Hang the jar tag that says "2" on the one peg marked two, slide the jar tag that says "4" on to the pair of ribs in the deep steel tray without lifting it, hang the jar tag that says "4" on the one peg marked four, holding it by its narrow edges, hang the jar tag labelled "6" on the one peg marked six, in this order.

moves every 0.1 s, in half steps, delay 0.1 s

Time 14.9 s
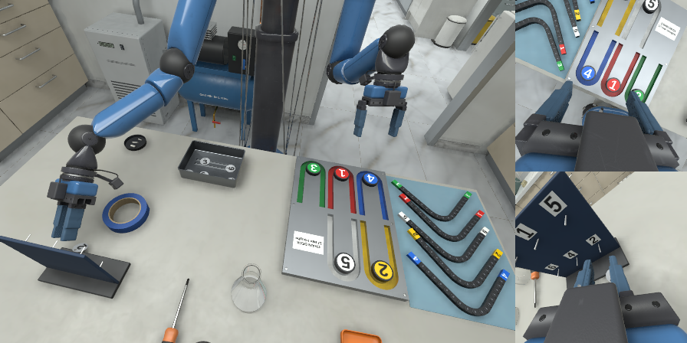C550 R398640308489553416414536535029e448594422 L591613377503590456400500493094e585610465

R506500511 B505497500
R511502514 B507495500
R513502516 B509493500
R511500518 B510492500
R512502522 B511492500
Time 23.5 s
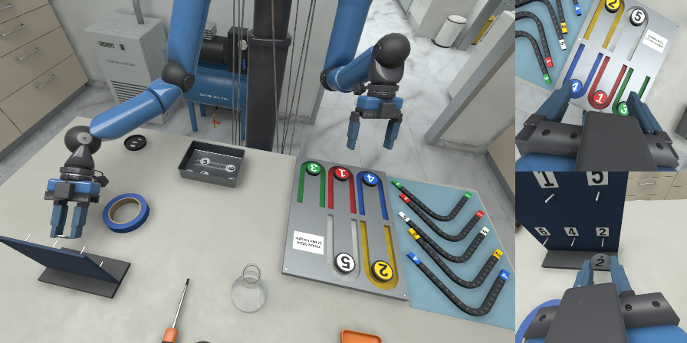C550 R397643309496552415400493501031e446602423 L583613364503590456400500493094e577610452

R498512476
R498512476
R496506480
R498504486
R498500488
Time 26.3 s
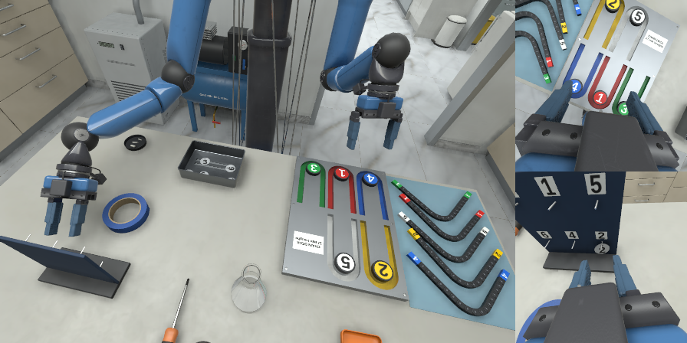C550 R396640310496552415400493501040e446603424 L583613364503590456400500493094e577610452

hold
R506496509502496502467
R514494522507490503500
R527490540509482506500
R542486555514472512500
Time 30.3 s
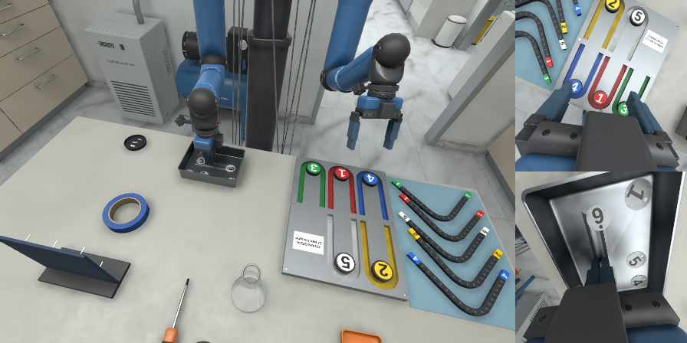C550 R470656385500600500479500402004e469610464 L583613364503590456400500493094e577610452

R491494494502502502500
R495490485505504503500
R490492469509506505500
R483496460511510506500
R481498461509510506500
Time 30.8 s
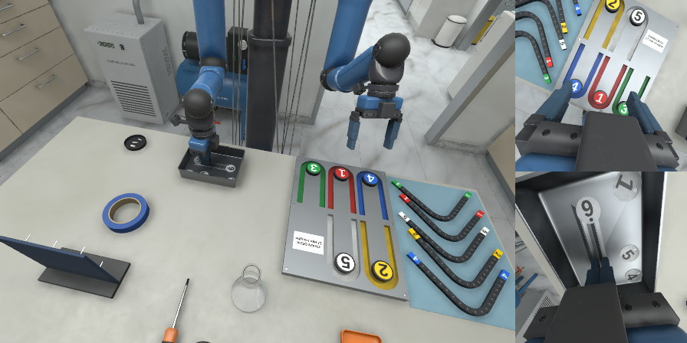C550 R467654380498600505475504403004e469611454 L583613364503590456400500493094e577610452

R484500468509508505500
R491500481
hold
R500498502
hold
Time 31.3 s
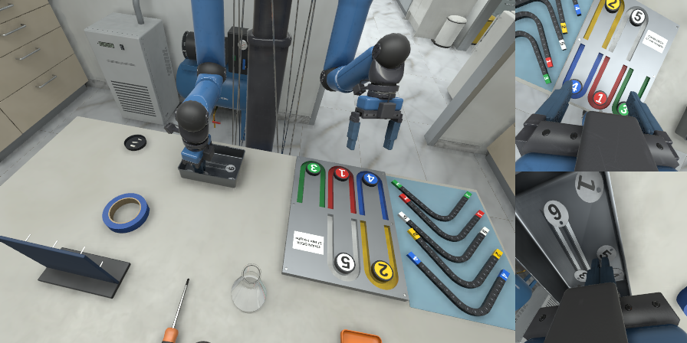C550 R464654374495599510470508405004e469611447 L583613364503590456400500493094e577610452

hold
hold
R500504500
R500508500
R500508502
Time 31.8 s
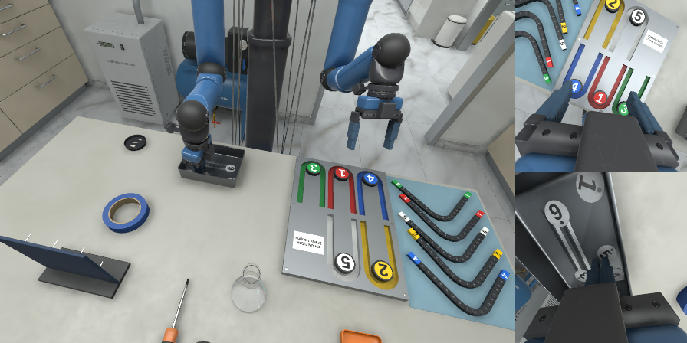C550 R464655374495599510470508405004e469611447 L583613364503590456400500493094e577610452

R500506502
R506504499
R512504498
R516504497
R518504497
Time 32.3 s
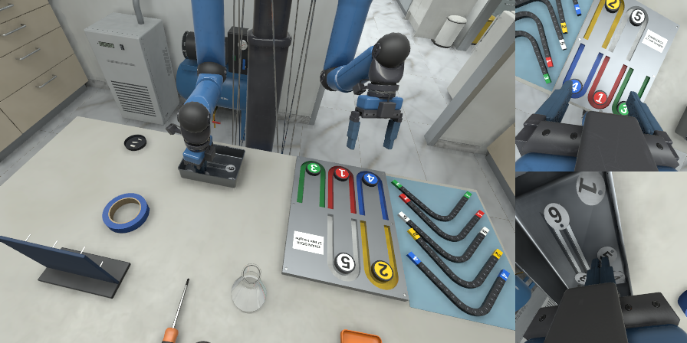C550 R466655374495599510470508405004e469610447 L583613364503590456400500493094e577610452

R519504495
R519504495
R518504497
R518504497
R516504497
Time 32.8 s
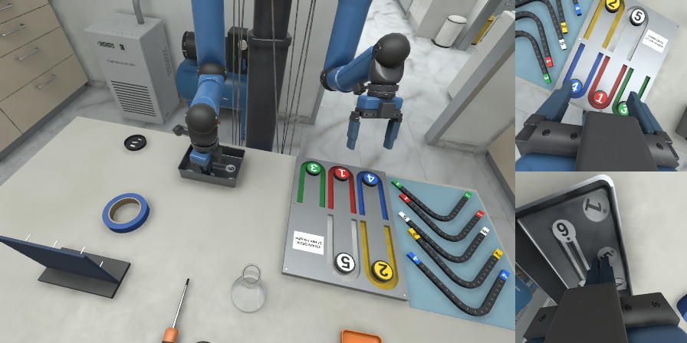C550 R471655373495599510470508405004e470610446 L583613364503590456400500493094e577610452

R513502496
R509496496
R504492499
R500492500
hold
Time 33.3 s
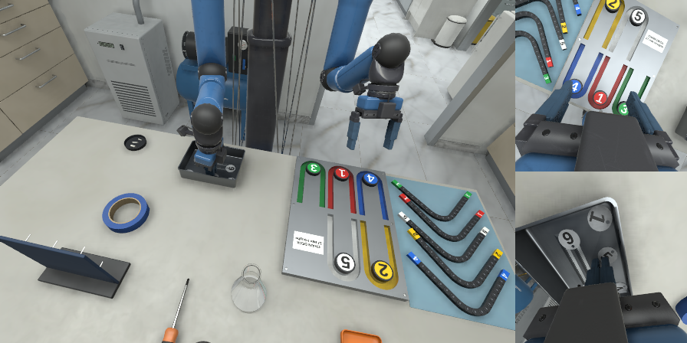C550 R473654372495599510470508405004e470610445 L583613364503590456400500493094e577610452

hold
hold
R488498502499500496500
R474500503497500492500
R464500504496502489500
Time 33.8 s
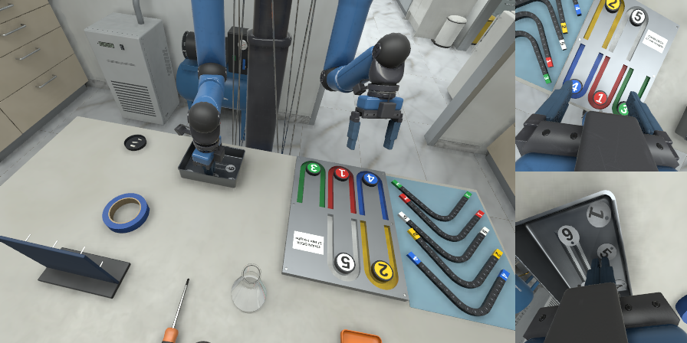C550 R470654373498600509470508405004e469610446 L583613364503590456400500493094e577610452

R457500508496502487500
R455500508496500487500
R459502507496500487500
R474506505
R490510502
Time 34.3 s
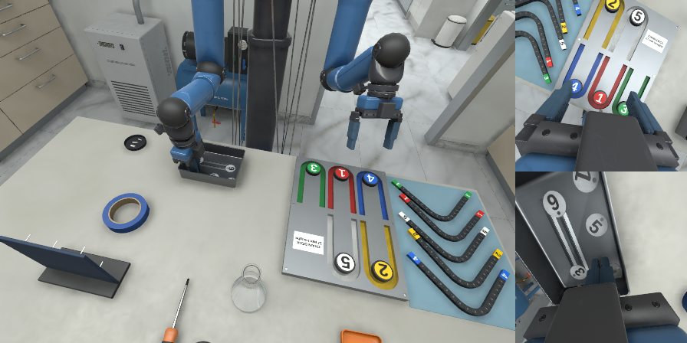C550 R460655374510599505470508405004e468611448 L583613364503590456400500493094e577610452

R502508500500500500500
R509504503
R513504504
R515504503
R517504505
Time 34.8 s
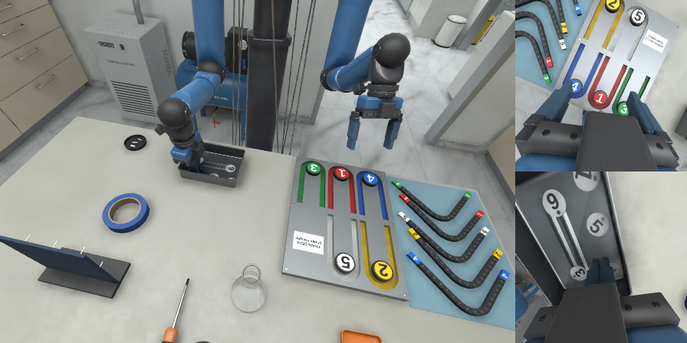C550 R462655375510599505470508405004e468611449 L583613364503590456400500493094e577610452

R519504505
R519504505
R519504505
R519504507
R517504505
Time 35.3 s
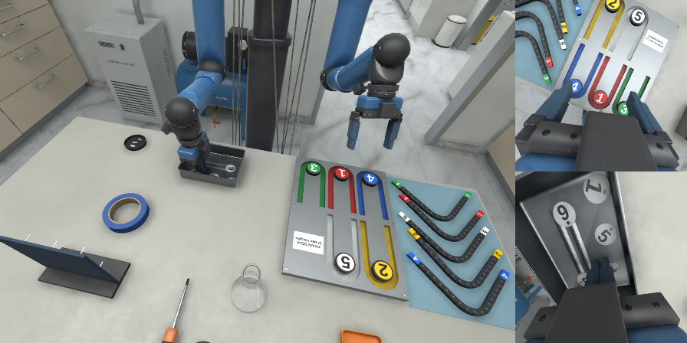C550 R466655376509599505470508405004e469611451 L583613364503590456400500493094e577610452

R517504505
R519504505
R519504505
R517504505
R517504505
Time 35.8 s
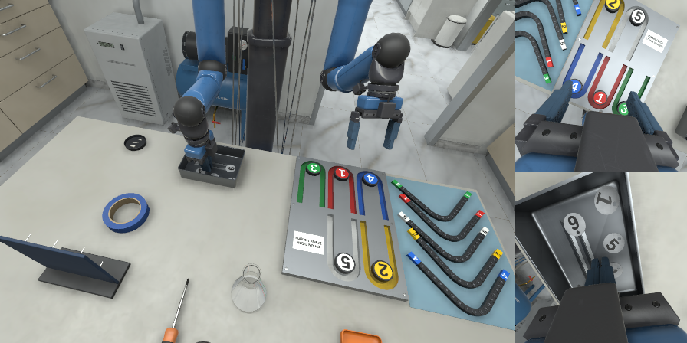C550 R471655377509599505470508405004e469611453 L583613364503590456400500493094e577610452

R517504503
R515504503
R513504504
R507498503
R500492502500500500540
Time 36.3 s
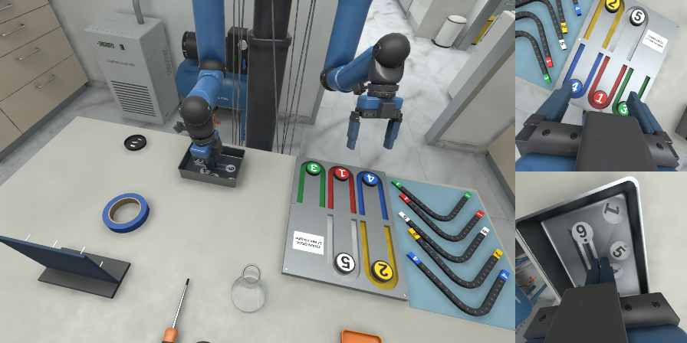C550 R474655378510599505470508405004e469611454 L583613364503590456400500493094e577610452

R490492502497500505540
R483496505494500509540
R479498508494500511540
R481500507494500513540
R489500504495500509535
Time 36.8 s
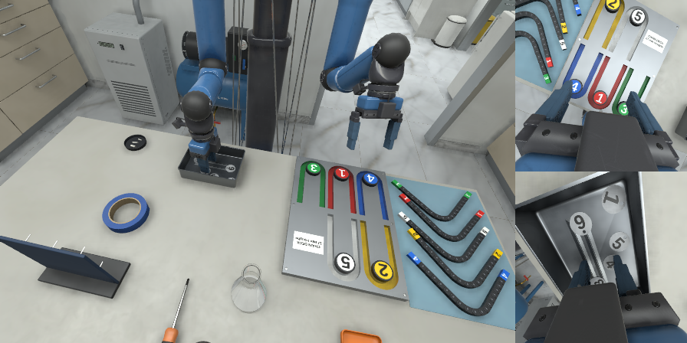C550 R470654380501600501470501405056e469611458 L583613364503590456400500493094e577610452

R496500501
hold
hold
hold
R500500502500496500500
R502500502500494500500
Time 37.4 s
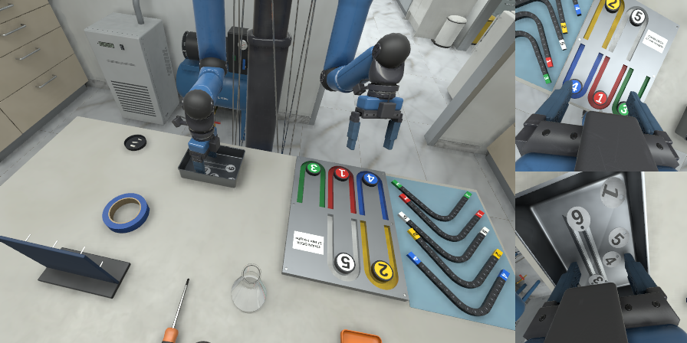C550 R469654380500600500470500404076e469611458 L583613364503590456400500493094e577610452

R502502500500494500500
R502504500500494500500
R500506500500496500500
R500506500500498500491
R500504502
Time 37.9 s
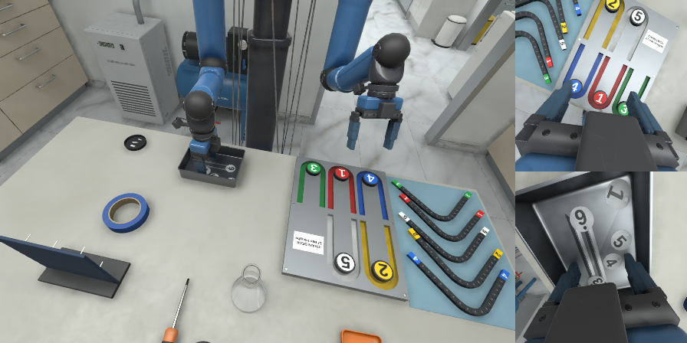C550 R469655380500600500475500403076e469611459 L583613364503590456400500493094e577610452

R501502506500500500487
R501500508
R503498508500500500495
R503498506
R501500506500500500496
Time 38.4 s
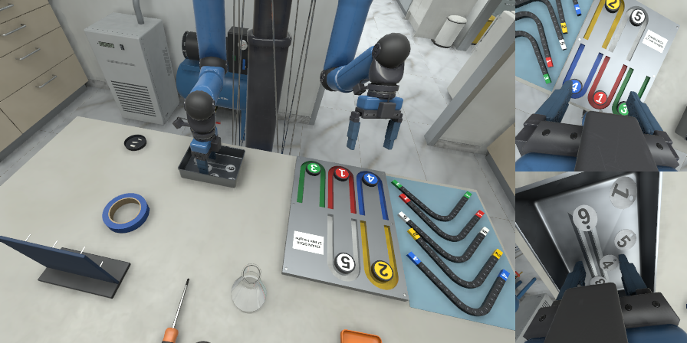C550 R470656381500600500475500403058e469611460 L583613364503590456400500493094e577610452

R501500508
R501500508500500500496
R501500506
R501500506500500500495
R503500508
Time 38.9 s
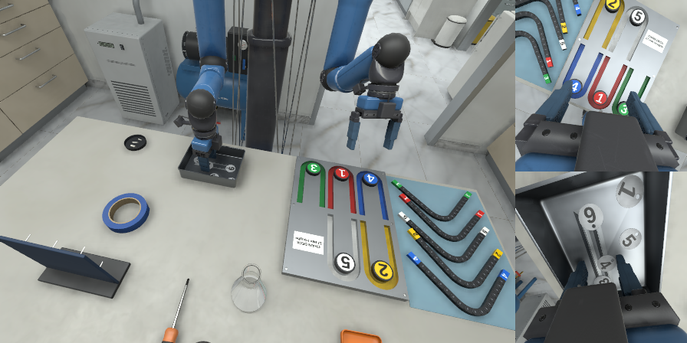C550 R470656383500600500475500403045e469610462 L583613364503590456400500493094e577610452

R503500508
R501498506
R501498506
R501500504
hold
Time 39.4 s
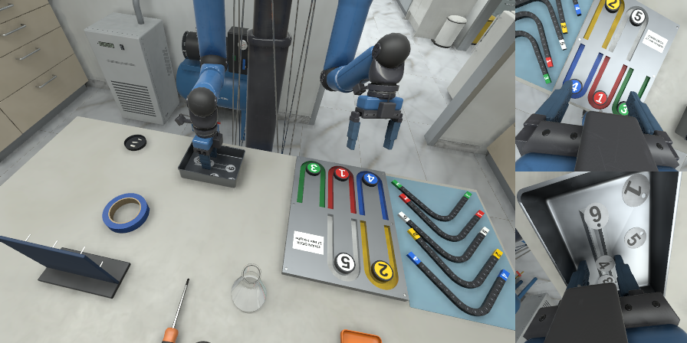C550 R471656385500600500475500403045e469610464 L583613364503590456400500493094e577610452

R499496496
R499492494
R499490492
R497490492
hold
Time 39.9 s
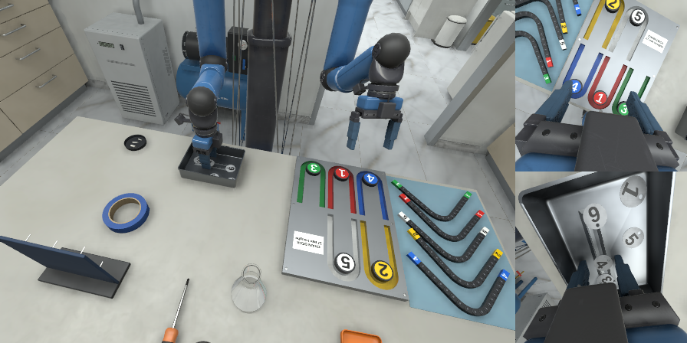C550 R470654383500600500475500403045e469610462 L583613364503590456400500493094e577610452

hold
hold
R500500502500500500492
hold
hold
hold
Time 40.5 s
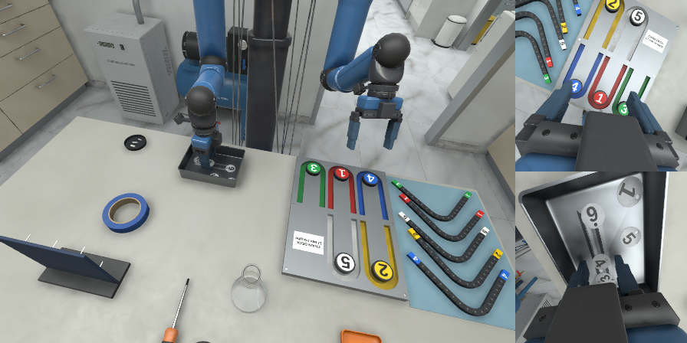C550 R470654383500600500475500403041e469610462 L583613364503590456400500493094e577610452

hold
hold
R500500500500498500500
R502502500500494500500
R502504500500492500500
R500506500500494500500
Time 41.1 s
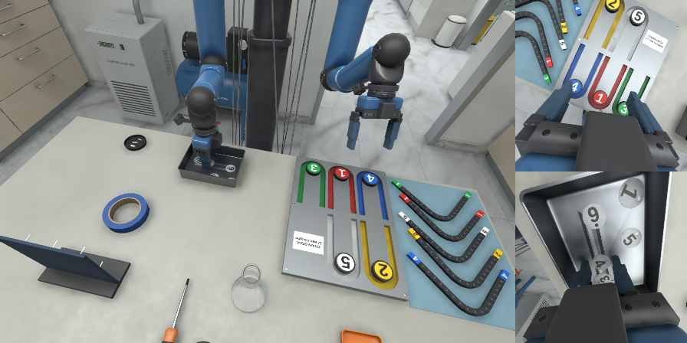C550 R470654383500600500479500402037e469610462 L583613364503590456400500493094e577610452

R500508502
R500508502
R500506500
hold
hold
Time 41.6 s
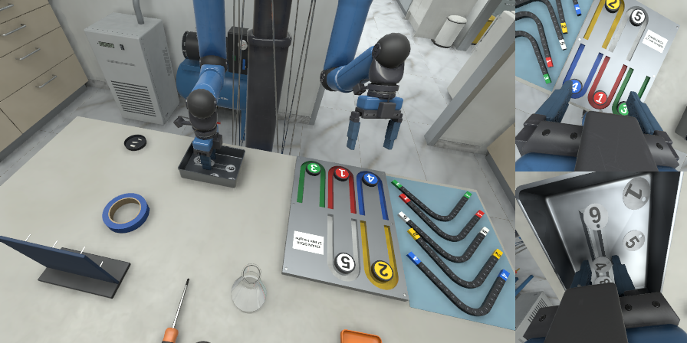C550 R470656383500600500480500402037e469610462 L583613364503590456400500493094e577610452

R500500500500500500491
hold
hold
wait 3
R500490500
R500476500
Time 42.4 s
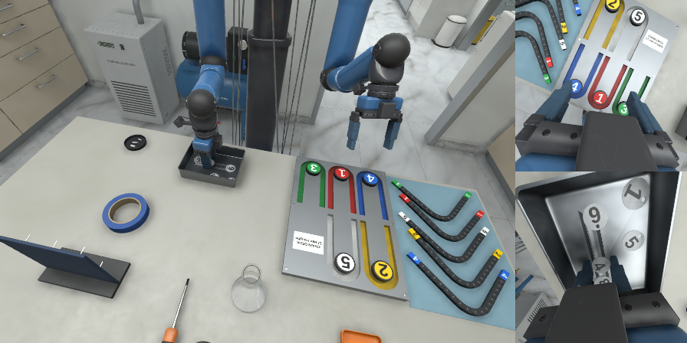C550 R470655383500600500480500402031e469610462 L583613364503590456400500493094e577610452

R500458500494500499500
R497442496488498500500
R480438479479496498500
R462444456471494495500
R441458433464494494500
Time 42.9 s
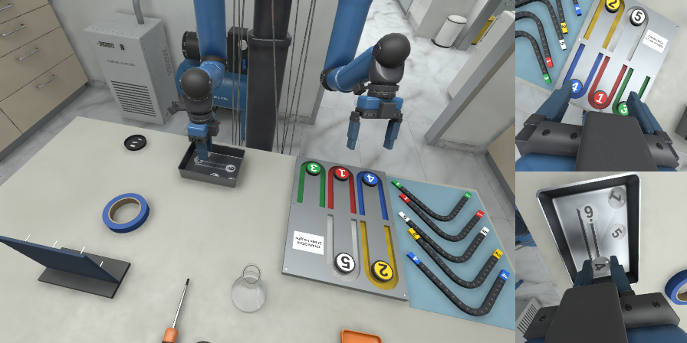C550 R466641378503599484483485403031e470610462 L583613364503590456400500493094e577610452

R429472419462494493500
R424482416460494495500
R423488412459496499500
R424492414458500501500
R424494414458504503500
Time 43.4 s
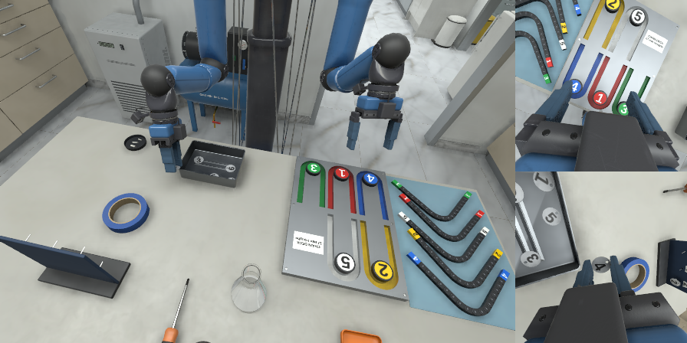C550 R446636355508586449485451414031e470611455 L583613364503590456400500493094e577610452

R424498414460508505500
R425502412461510507500
R427506409461512509500
R427508409461514511500
R429512411464518515500
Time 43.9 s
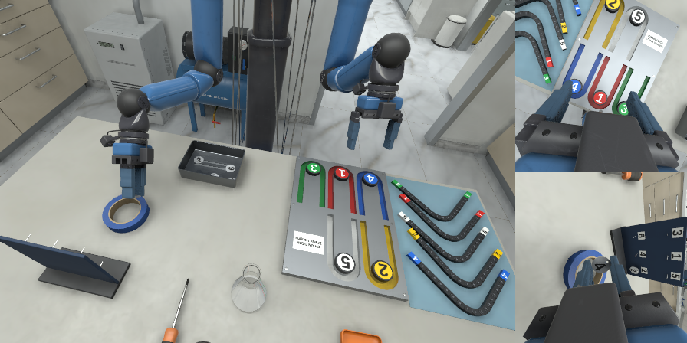C550 R426636329498562421482422439031e465610446 L583613364503590456400500493094e577610452

R434516412466520516500
R443518417472520515500
R452518425478518512500
R468514447483514509500
R482510469489510508500
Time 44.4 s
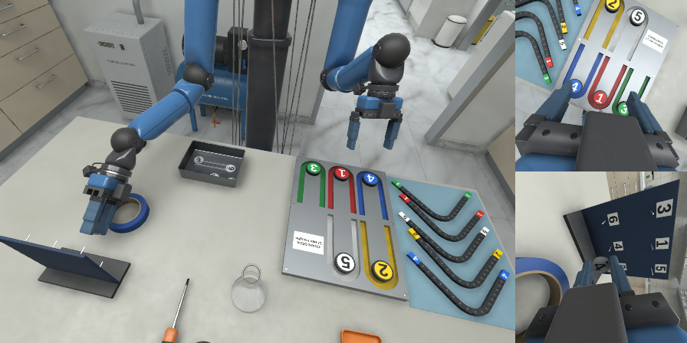C550 R411640308478540411484408463031e459608432 L583613364503590456400500493094e577610452

R495506485
hold
hold
hold
R499504492
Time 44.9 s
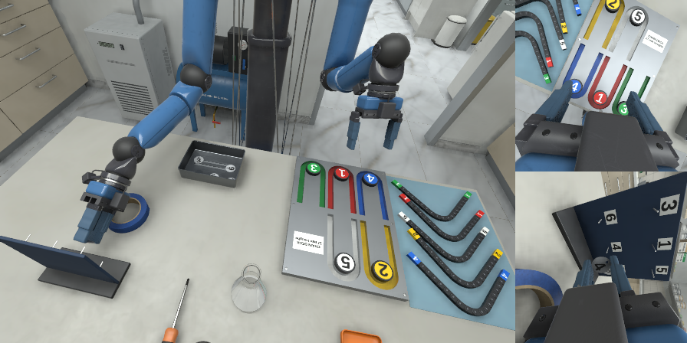C550 R411641307475538411485407465031e458607431 L583613364503590456400500493094e577610452

R495508483
R492508477
R493508475
R495506481
R495502485
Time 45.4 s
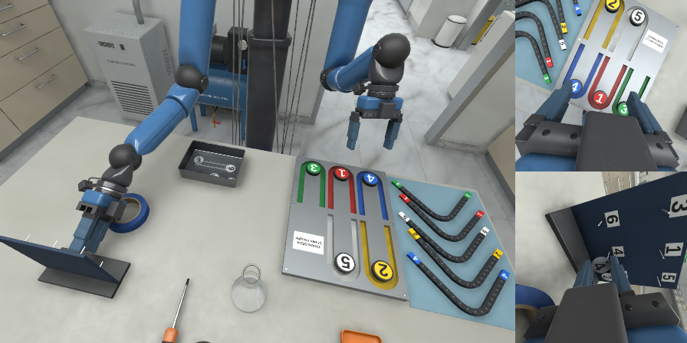C550 R409643301475537411485407465031e456605425 L583613364503590456400500493094e577610452

R498502488
R498500490
R498500490
R498502490
hold
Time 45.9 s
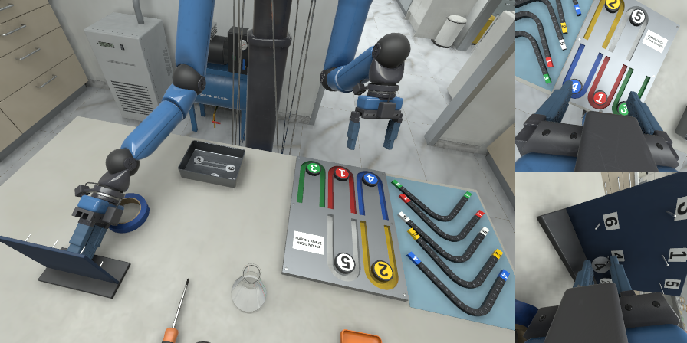C550 R408644298475538411485407465031e455604421 L583613364503590456400500493094e577610452

hold
hold
R500500500500500500509
hold
hold
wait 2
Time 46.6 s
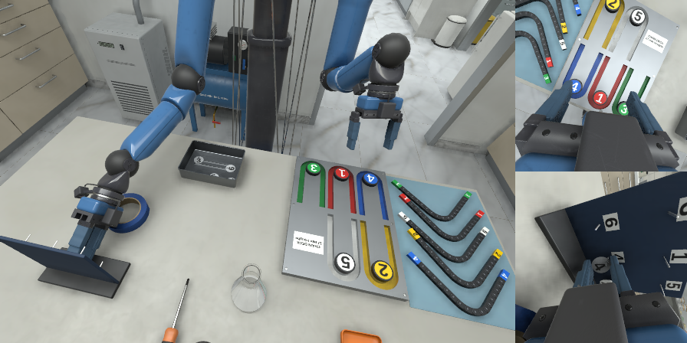C550 R408644297475538411485407465040e455603421 L583613364503590456400500493094e577610452

hold
R501496506
R502492514
R507488525
R511484539
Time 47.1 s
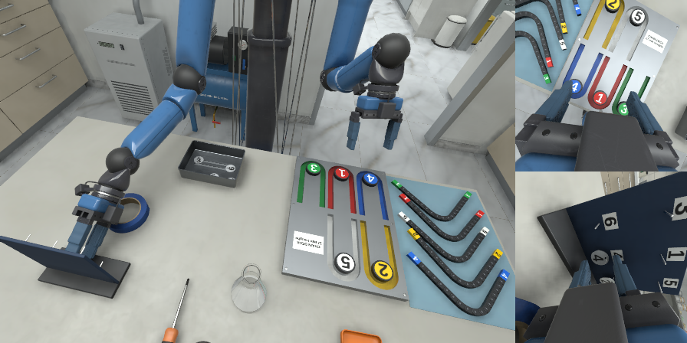C550 R409643300475538411485407465040e456605424 L583613364503590456400500493094e577610452

R513484540
R510486531
R505490519
hold
hold
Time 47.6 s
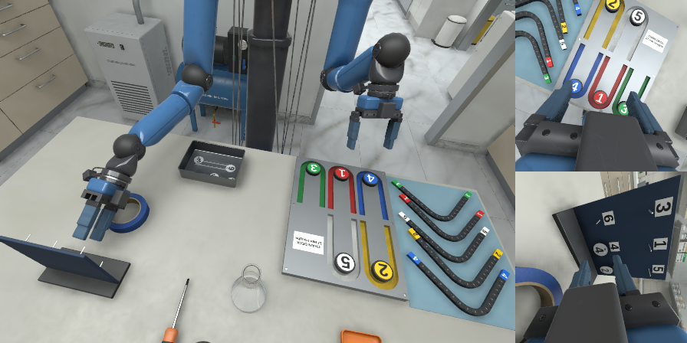C550 R411640308475538411485407465040e459608432 L583613364503590456400500493094e577610452

hold
hold
hold
hold
R508496511502498498507
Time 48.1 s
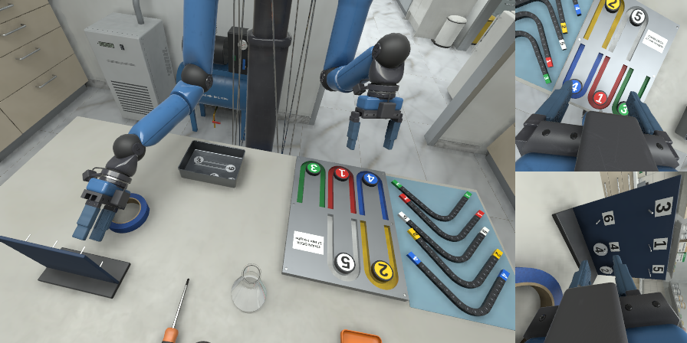C550 R411640307475538411485407465040e459608432 L583613364503590456400500493094e577610452

R518492523507494493500
R536490544512488490500
R554484562518482485500
R568484575525478481500
R580486581529478483500
